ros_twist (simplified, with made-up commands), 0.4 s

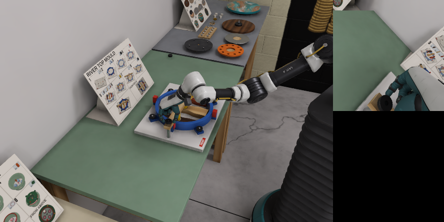R 540 -559 119, 0 0 -100, 65 -76 0, 19, tips 15 23 124, 16 70 125, 6 44 70, -10 42 61, -22 41 56. Base. Camera 1229 200 970, -53 -59 -61, -74 67 -1

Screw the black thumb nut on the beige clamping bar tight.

twist: {linear: {x: 0.000, y: 0.000, z: 0.000}, angular: {x: 0.00, y: 0.00, z: 0.00}}
gripper: {position: 0.005}
thumb: {thumb_x: -0.033, thumb_y: 0.025, thumb_z: 0.000}
index: {index_x: 0.035, index_y: -0.024, index_z: 0.000}
middle: {middle_x: 0.000, middle_y: 0.000, middle_z: 0.000}
ring: {ring_x: 0.000, ring_y: 0.000, ring_z: 0.003}
little: {little_x: 0.000, little_y: 0.000, little_z: 0.000}
cmd_vel: {linear: {x: 0.000, y: 0.000}, angular: {z: 0.000}}
